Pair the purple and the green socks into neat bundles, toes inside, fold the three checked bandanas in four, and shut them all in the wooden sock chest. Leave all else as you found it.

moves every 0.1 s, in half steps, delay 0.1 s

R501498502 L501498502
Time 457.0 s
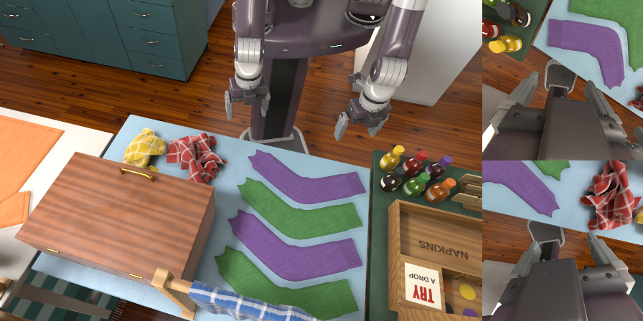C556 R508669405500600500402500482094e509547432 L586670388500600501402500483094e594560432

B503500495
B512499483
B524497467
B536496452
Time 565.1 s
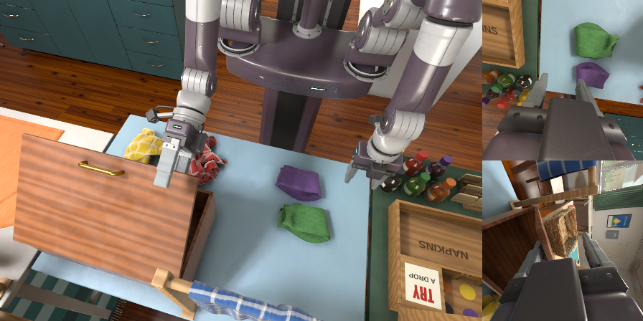C556 R467633321477544413489410458076e490552410 L582667348500600500403500525056e586547378

R486466451506500498500
R485470449507500499500
R485470449506500500500
R485474447504500499500
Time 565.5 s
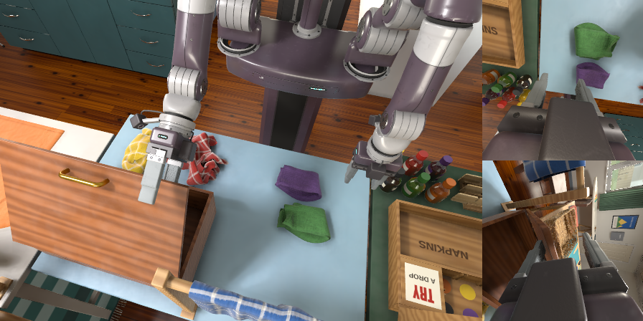C556 R464627309478549416488413452076e489551407 L582667347500600500403500525056e586547378

R484478445506500498500
R484482445506500498500
R484484445504500499500
R483486444503500500500
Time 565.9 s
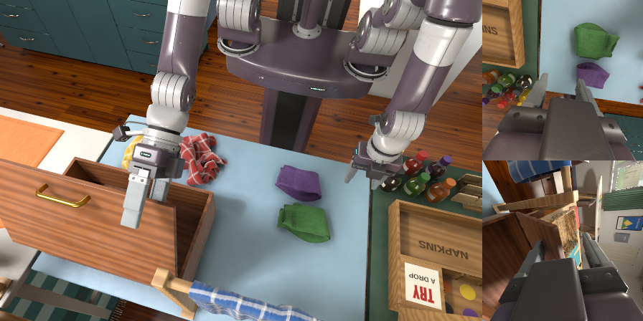C556 R461624297479554418487416448075e488554401 L582667347500600500403500525056e586547378

R484488445502500499500
R485492447502500499500
R485496452502500499500
R488496465
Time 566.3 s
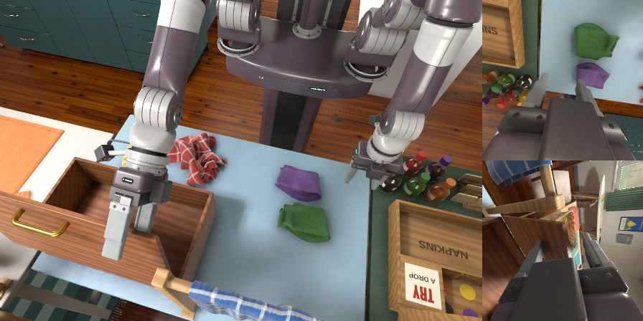C556 R458623285479556420486417446075e486561393 L582667347500600500403500525056e586547378

R493496480500500500500
R496496493
hold
hold
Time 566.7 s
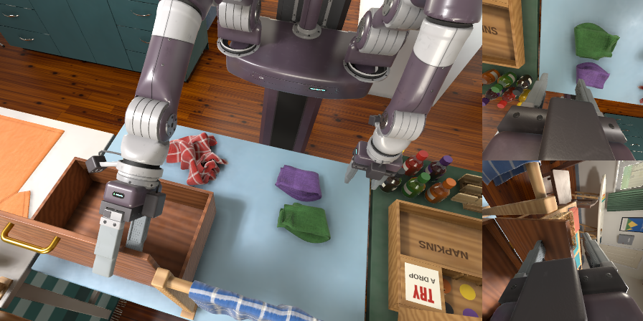C556 R457622282479556420486417446075e485563391 L582667347500600500403500525056e586547378

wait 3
R500498500
R499498496
R496498490502500499500
R497500487
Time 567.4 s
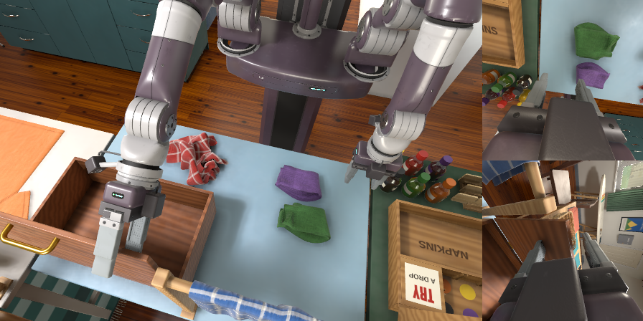C556 R457622281479556420486417446075e485563390 L582667347500600500403500525056e586547378

R495498485
R495498485501500502500
R496496490
R498498494
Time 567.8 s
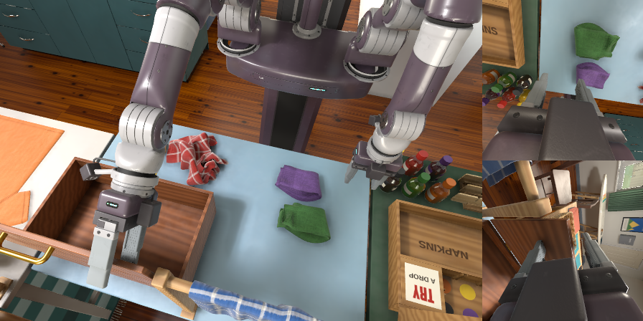C556 R456623278479557420486418445075e484566388 L582668347500600500403500525056e586547378

hold
hold
hold
hold
R504492510
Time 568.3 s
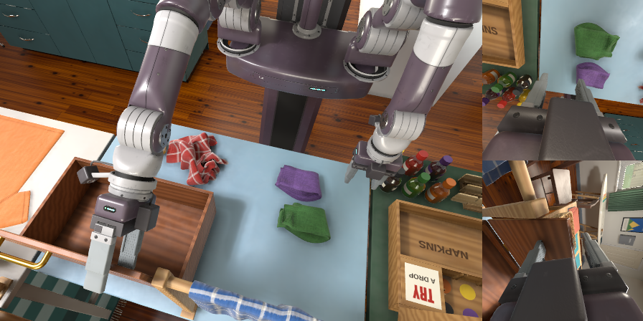C556 R456623276479557421486418445075e484567387 L582667347500600500403500525056e586547378

R507486520
R510476533
R511470543
R512464548
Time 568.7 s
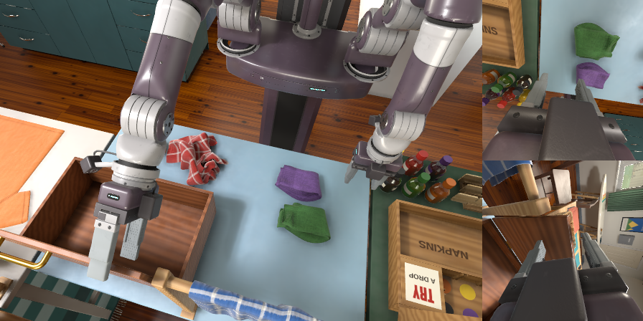C556 R457619281479557420486418445075e485563390 L582668347500600500403500525056e586547378

R514466546502500499500
R510474536
R507482526
R503490513
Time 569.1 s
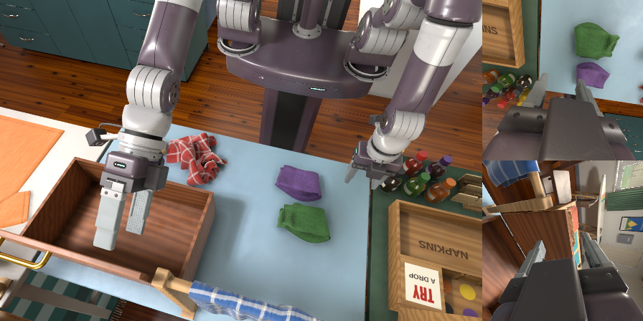C556 R459613289479557420486418445075e487555398 L582667348500600500403500525056e586547378

hold
hold
hold
R501498504 B500499500
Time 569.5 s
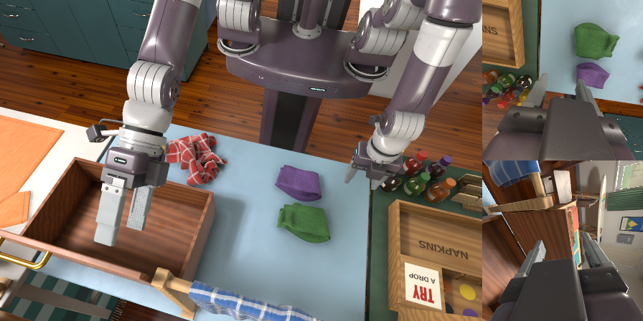C556 R459613290479557421486418444075e487554399 L582668347500600500403500525056e586547378

B501490500
B503476499
B506461499
B507452499
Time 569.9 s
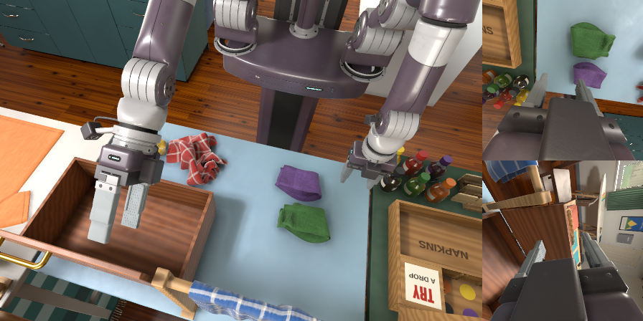C556 R452612291479557421486418444075e478554400 L574668348500600500403500525056e576547379

B507453499
B505462499
B503478499
hold
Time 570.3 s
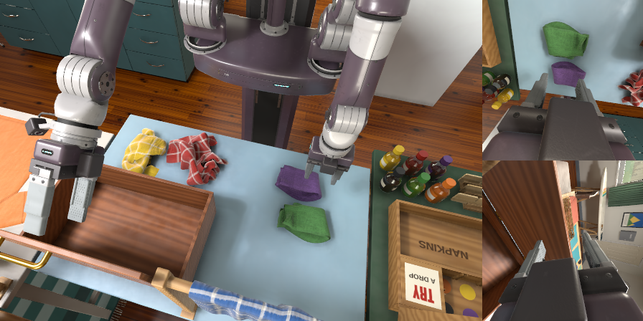C556 R431613294480557421485418445075e462553403 L554667350501600500403501526056e560547381

hold
hold
hold
hold
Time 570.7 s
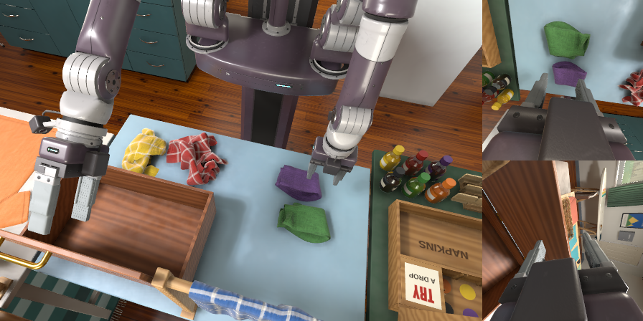C556 R435612293479557421486418444075e462554402 L557668350500600500403500526056e560547381

hold
hold
hold
hold
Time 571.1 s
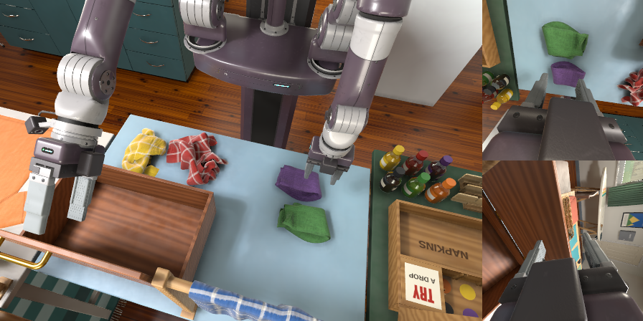C556 R434613294479557421486418444075e462554403 L556667350500600500403500526056e560547381

hold
R505502506500502497485 L503498500
R512506514501504492500 L507496499
R527512522504508483500 L516492497
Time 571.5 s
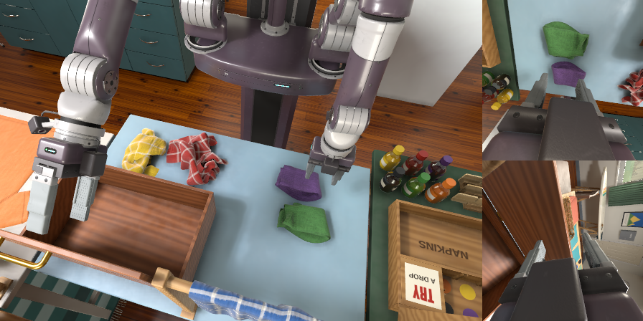C556 R435614295479558421483419444075e463553403 L557667350500600500403500526056e561547381

R538518528504510478500 L522490494
R544520533506512473500 L525490492
R546524534508514472500 L526490490500498500500
R546524534509514474500 L526490490
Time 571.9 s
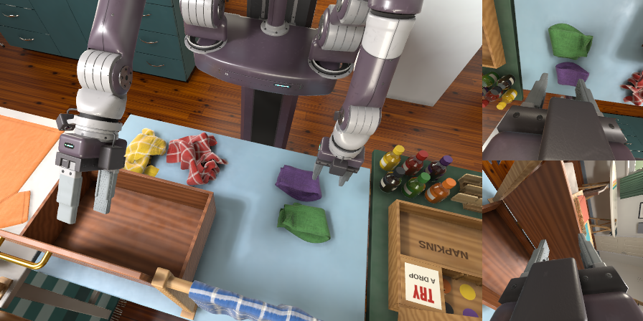C556 R443618301484565426463426444060e465551406 L562665348500600500403500525056e564546381

R546524534509516474500 L526490490
R547524536509516474500 L525490492
R547524536509516474500 L525490492
R547526536509516474500 L527490492
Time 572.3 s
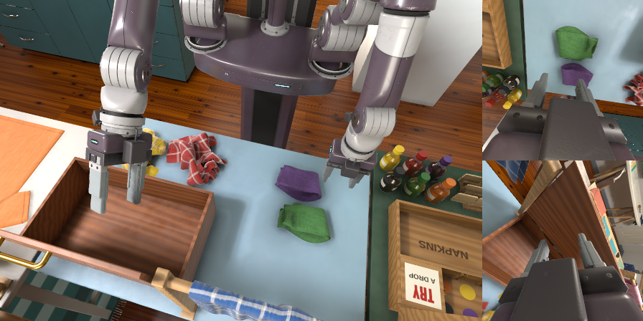C556 R453624308488572432444439445060e469549409 L567664346500600500403500525056e567546382

R547524536509518474500 L529490491
R546524537510518475500 L529488491
R547522536512518477500 L526488490
R549526535510518475500 L523490493
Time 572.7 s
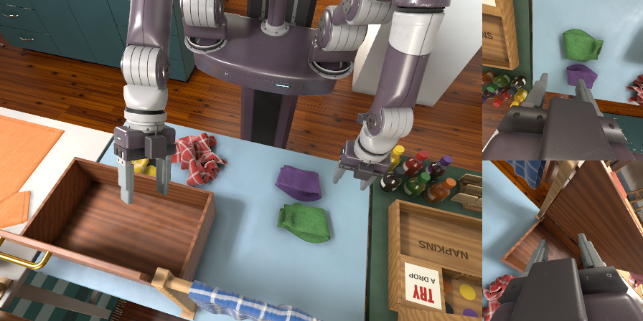C556 R461628315493578438428452449060e471547410 L572662344500600500403500525056e570546382

R551530535510516475500 L517494496
R553530533510516475500 L513494497
R556534534512516474500 L511494498
R559538534512516474500 L510494499
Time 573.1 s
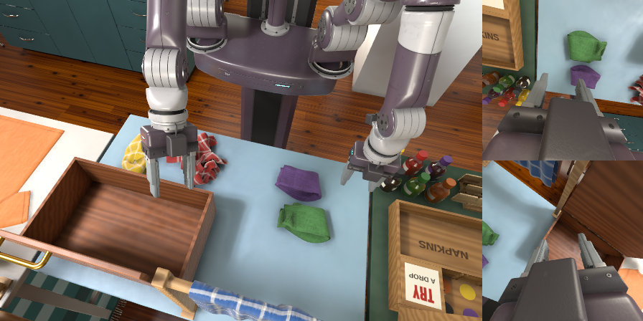C556 R472635322499583445415470456060e474547412 L576661342500600500403500525056e572546382

R561540534512514474500 L507496499
R563542533512514474500 L507496499
R563544533512516474500 L507496499
R563546530512516474500 L504496499
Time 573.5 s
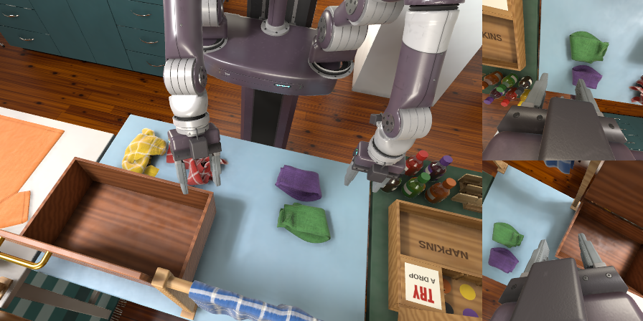C556 R485644329509587452407490465060e477548411 L578660342500600500403500525056e573546382

R565546529510516472500 L504496499
R565546526509516474500 L506496500
R563546527509516474500 L506496500
R562546523510514472500 L506496500
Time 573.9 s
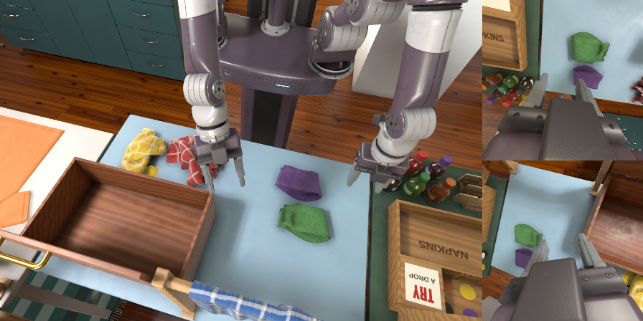C556 R500656336521588458403513479060e481554408 L580660341500600500403500525056e574546382

R561546521510514472500 L506496500
R558548518512516474500 L507496499
R556546515512516477500 L507496499
R554546514513518478500 L507494499
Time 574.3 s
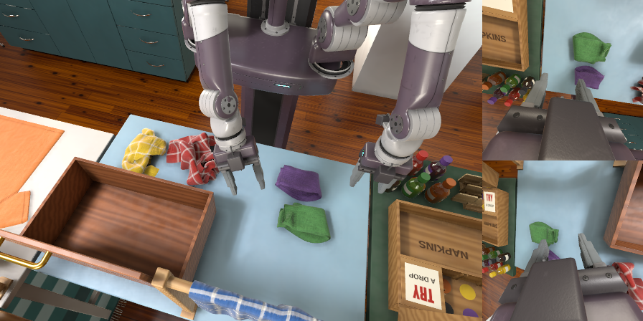C556 R513666339531587463405531493060e485563406 L581659340500600500403500525056e575546382

R554546514515520481500 L507494499
R555546511517522483500 L509494498
R556548510517522486500 L509496498
R553548509517522486500 L509496498
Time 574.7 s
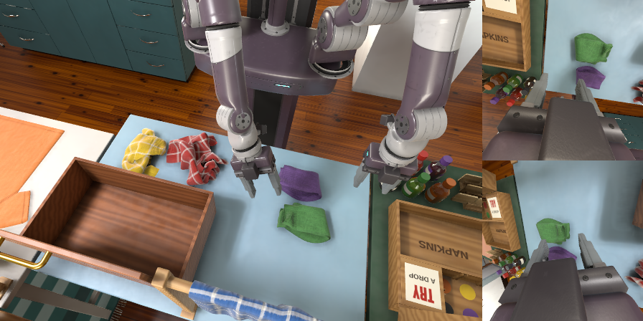C556 R523675342536587467409541510060e489569402 L583659340500600500403500525056e575546382

R550550509517522483500 L509494498
R545550506517522483500 L510492499
R541554504517522486500 L511492498
R533558501515520487500 L515492495
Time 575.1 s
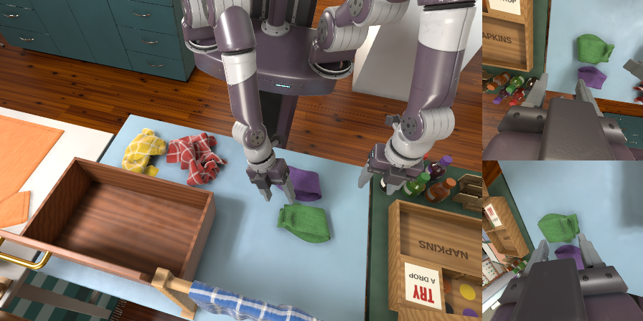C556 R535688343540588473419548533060e497580396 L586658339499600500403500525056e577546382

R523562499512518487500 L519492494
R514568501508510491500 L525490492
R508568501 L531486489
R504552499 L527488492
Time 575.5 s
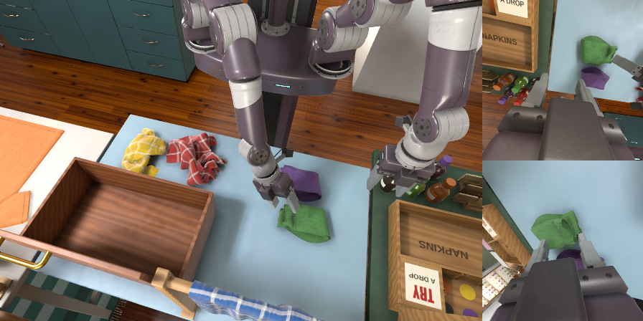C556 R538701343543587476425549543060e498590393 L590656337499600500403499525056e578546382

R500534500 L519492494
R498516501
L501496502
hold
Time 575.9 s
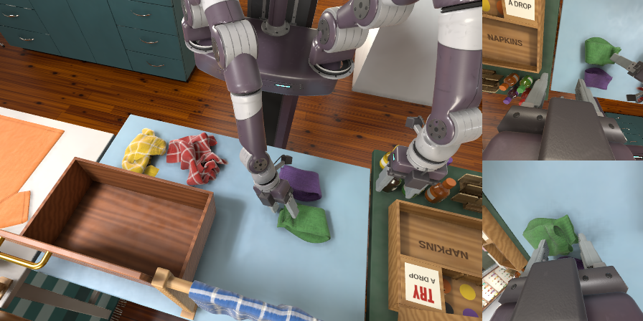C556 R539708343543587476425550543060e499599392 L594655335499600500403499525056e580547382

hold
R498498501
hold
R496498501 L497498503
L495496504
hold
L497498503
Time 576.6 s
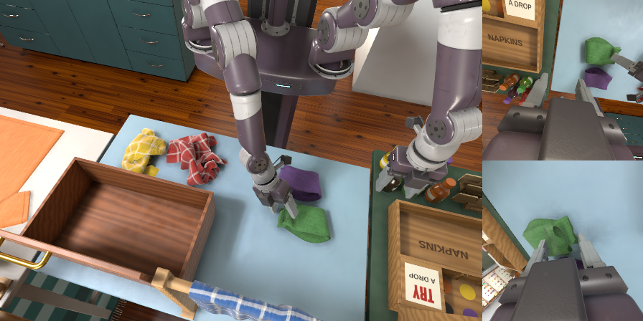C556 R538708343543587476425550543060e499599392 L593655335499600500403500525056e580547382

hold
hold
R498504501
R500510500
R501512502
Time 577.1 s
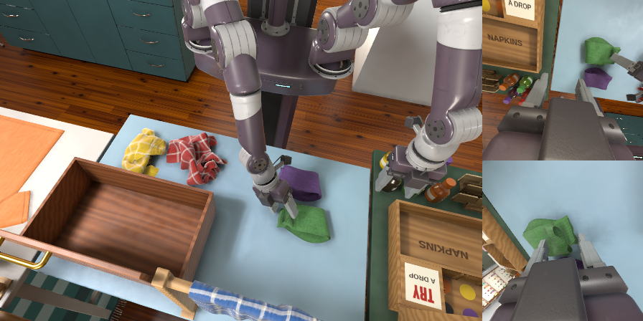C556 R538709343543587476425550543060e499600391 L593655335499600500403499525056e580547382

R501512502
hold
hold
hold
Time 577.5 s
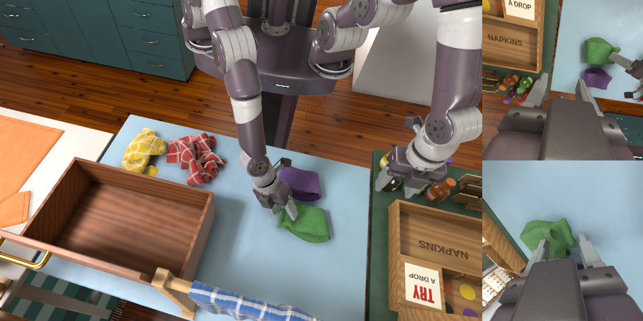C556 R539711343543587476424550543060e499602391 L593655335499600500403500525056e580547382

R500502503
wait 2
R504502499
R512502495
R522502489
R525500486
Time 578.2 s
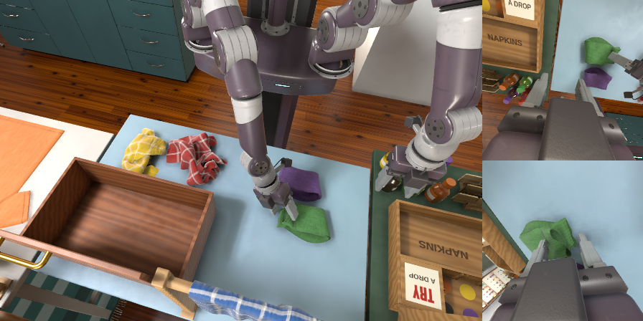C556 R539711342543587476424549543060e500602391 L593655335500600500403500525056e580547382

R522500486
R500498500499500498500
hold
hold
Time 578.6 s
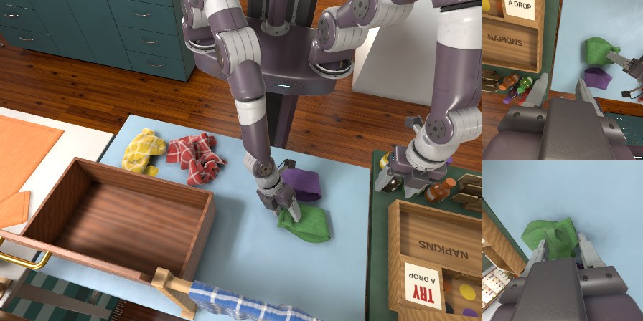C556 R541711342542587476424549543060e501602390 L593655335499600500403499525056e580547382

hold
hold
R500496500
R502496499499500498500
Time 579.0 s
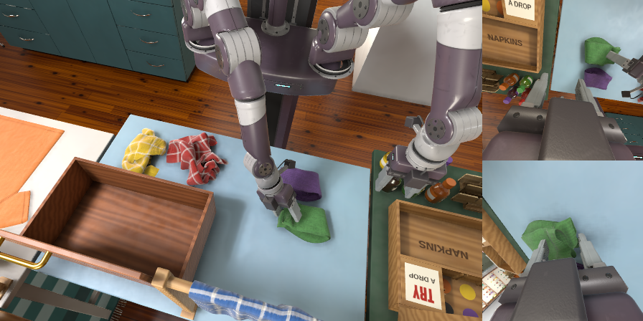C556 R541711341543587476424549543060e501602390 L593655335499600500403500525056e580547382

R506496498
R513496497
R516498494
R518498493
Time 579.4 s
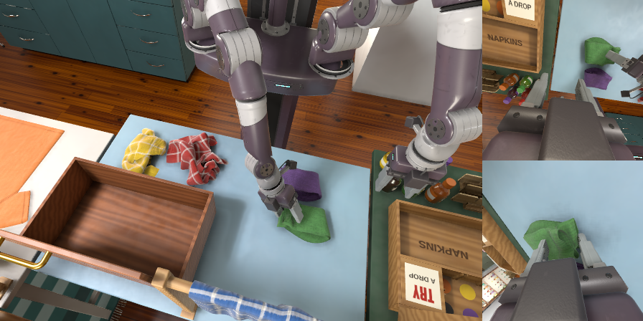C556 R543710340543587476424550543060e502602390 L593655335499600500403500525056e580547382

hold
hold
hold
hold
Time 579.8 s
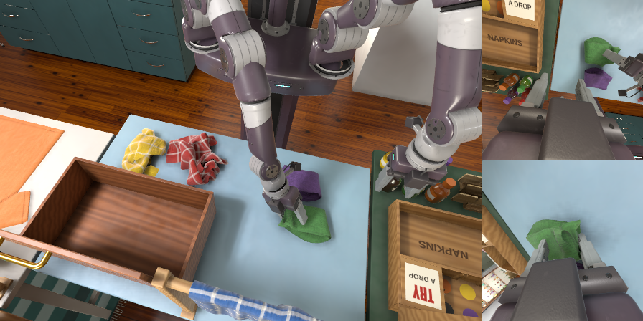C556 R545710339543587476424550543060e503603389 L593655335499600500403499525056e580547382

R498502501499500498493
R497506503
R495506504500500500500
R495506504500500500493
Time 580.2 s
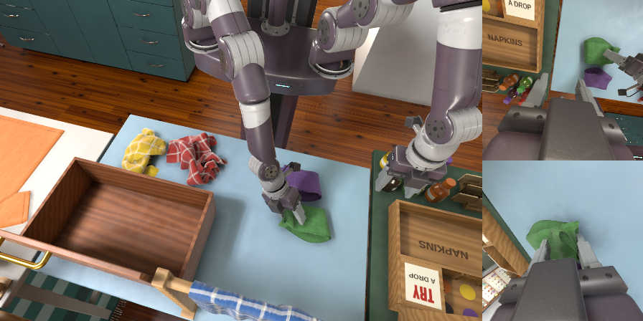C556 R545711339544586475425550542053e503604389 L593655335499600500403499525056e580547382

R494510505
R495510504500500500493
hold
R500506500500500500493
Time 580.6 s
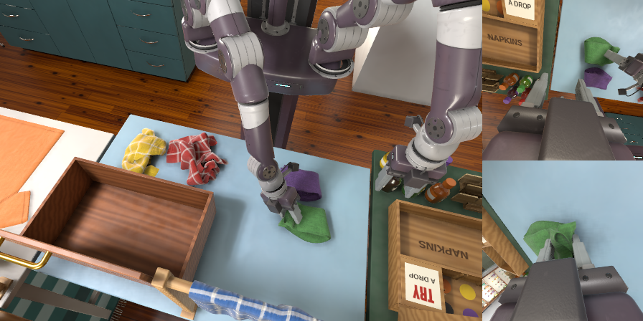C556 R544712340544586475425550543038e503604389 L593655336499600500403500525056e580547382

hold
R500502500500500500493
hold
R501500502499500498493
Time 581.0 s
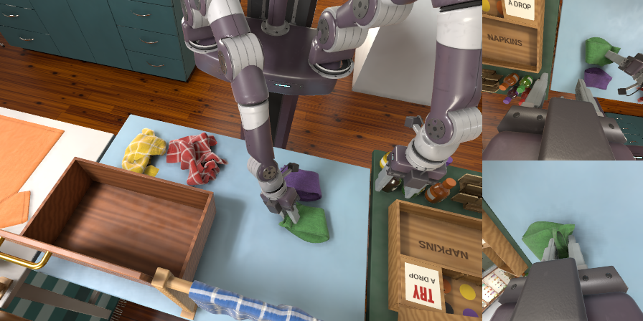C556 R544713340543587476425550543024e503605389 L593655335499600500403499525056e580547382

hold
R500498503500500500493
R497498503500500500500
R497500503500500500495
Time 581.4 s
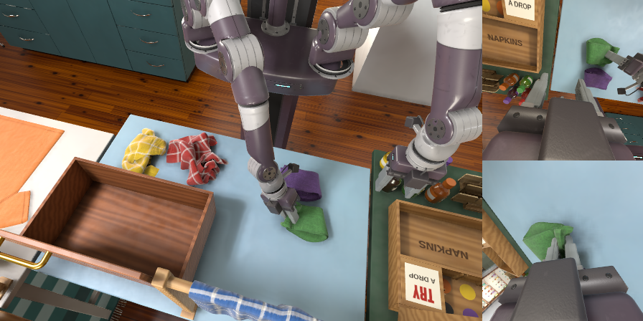C556 R545713340544587476425550543014e503605389 L593655335499600500403500525056e580547382

hold
hold
hold
R500498503498500501495
hold
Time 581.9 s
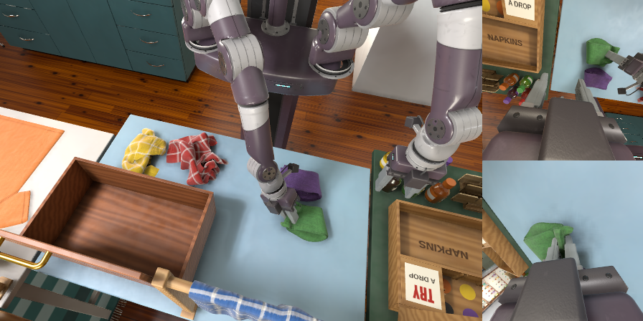C556 R544713340544586475425550543013e503605389 L593655335499600500403500525056e580547382

R498500504
hold
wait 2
R498494501
R498486501501500502500
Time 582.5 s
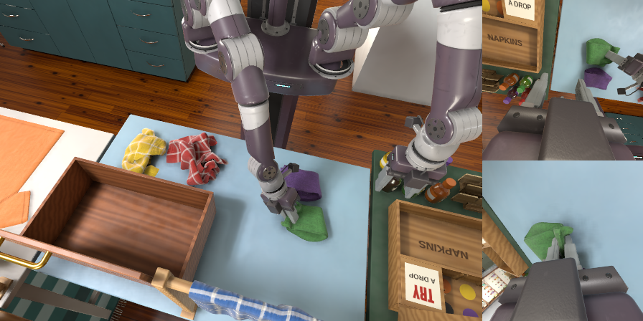C556 R544713340544586475425550543012e503605390 L593655335499600500403499525056e580547382

R501472502503498503500
R503460500504498505500
R506454498504498507500
R509454498505496509500
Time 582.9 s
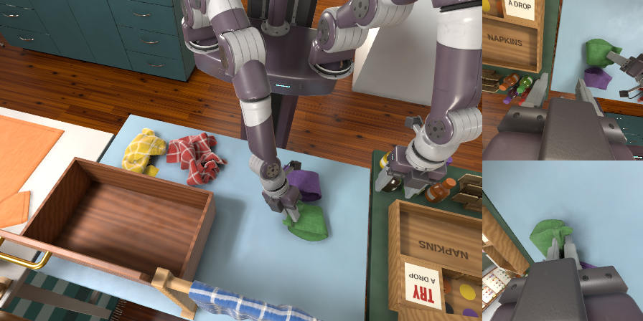C556 R545707339541588477423547543012e504597388 L593655335499600500403500525056e580547382

R513454497506496510500
R516456494506496510500
R518460493506496510500
R516462494506496510500
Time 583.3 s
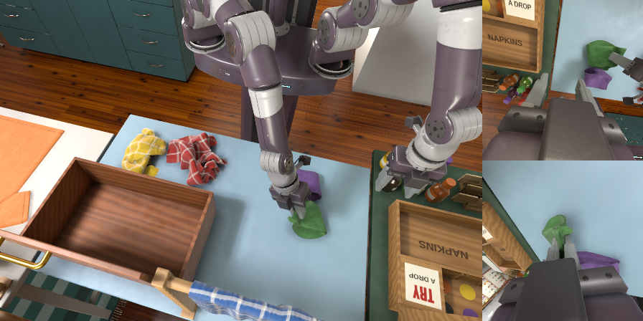C556 R548697338536592482419540542012e509588386 L593655335499600500403500525056e580547382

R513472497505498509500
R509482498502500506500
hold
hold
